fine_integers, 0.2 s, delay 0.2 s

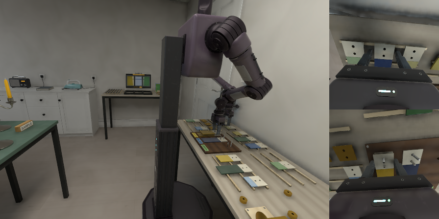R 273 93 39, 0 0 -100, 1 -100 0, 55. L 471 294 21, 0 0 -100, 1 -100 0, 69. Base. Camera -266 -824 478, 16 95 -28, 99 -15 4
27262,9328,3890,31402,94,48,5491,47085,29356,2092,31402,92,-28,6889,0,0,0

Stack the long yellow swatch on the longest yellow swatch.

27228,9294,2809,31438,97,58,4388,47102,29337,2123,31417,92,-16,6889,4,2,0
